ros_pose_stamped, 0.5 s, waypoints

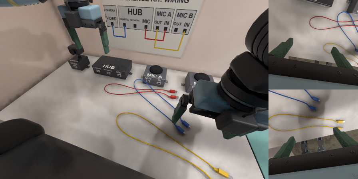R 352 -103 195, 0 0 -100, -1 -100 0, 110. L 509 285 265, 0 -1 -100, 0 -100 1, 110. Base. Camera 211 24 437, 63 20 -75, 31 -95 0
right_pose: {position: {x: 0.3524, y: -0.1032, z: 0.1945}, orientation: {x: 1.000, y: -0.005, z: 0.001, w: 0.000}}
right_gripper: {position: 0.1100}
left_pose: {position: {x: 0.5087, y: 0.2853, z: 0.2654}, orientation: {x: 1.000, y: 0.000, z: 0.002, w: 0.004}}
left_gripper: {position: 0.1100}
base: {forward: 0.0000, left: 0.0000, turn_left: 0.000}

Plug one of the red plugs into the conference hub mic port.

right_pose: {position: {x: 0.4129, y: -0.0987, z: 0.1650}, orientation: {x: 0.984, y: -0.175, z: -0.001, w: 0.000}}
right_gripper: {position: 0.0387}
left_pose: {position: {x: 0.5076, y: 0.2382, z: 0.2311}, orientation: {x: 0.993, y: 0.006, z: 0.067, w: 0.101}}
left_gripper: {position: 0.0373}
base: {forward: 0.0000, left: 0.0001, turn_left: 0.000}
